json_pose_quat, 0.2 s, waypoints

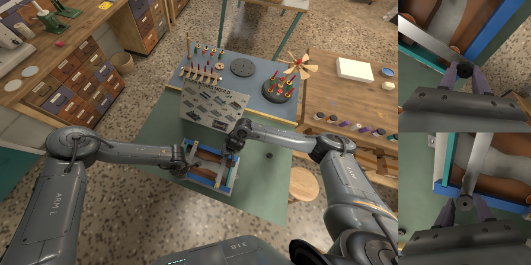R 376 -216 922, 0 0 -100, 10 100 0, 46. L 319 56 921, 0 0 -100, -99 12 0, 36. Base. Head -12 67. Camera 217 -12 1706, 38 -8 -92, -20 -98 0
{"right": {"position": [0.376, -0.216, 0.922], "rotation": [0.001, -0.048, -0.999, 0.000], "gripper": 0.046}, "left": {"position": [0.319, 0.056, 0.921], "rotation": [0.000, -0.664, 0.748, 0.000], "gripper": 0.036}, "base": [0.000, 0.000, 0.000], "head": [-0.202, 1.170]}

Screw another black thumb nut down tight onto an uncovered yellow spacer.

{"right": {"rotation": [0.002, -0.047, -0.999, -0.001]}, "left": {"position": [0.320, 0.056, 0.922], "rotation": [0.000, -0.656, 0.755, -0.001], "gripper": 0.025}}
